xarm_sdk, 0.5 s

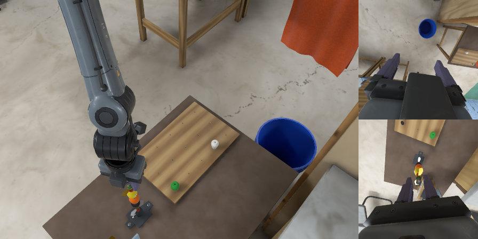R 401 -592 265, 0 0 -100, 87 49 0, 30. L 541 374 592, 0 0 -100, 0 -100 0, 94. Base. Camera 710 -742 1040, -37 40 -84, 74 68 0
right.set_servo_cartesian([401.3, -592.3, 265.4, 180.0, 0.0, 119.2])
right.set_gripper_position(270)
left.set_servo_cartesian([540.8, 373.9, 591.6, -180.0, 0.0, 0.0])
left.set_gripper_position(850)
base.move(0.0, 0.0, 0.0)

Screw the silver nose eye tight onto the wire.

right.set_servo_cartesian([401.9, -591.7, 265.3, 180.0, 0.0, 119.1])
right.set_gripper_position(62)
base.move(0.0, -0.1, 0.0)
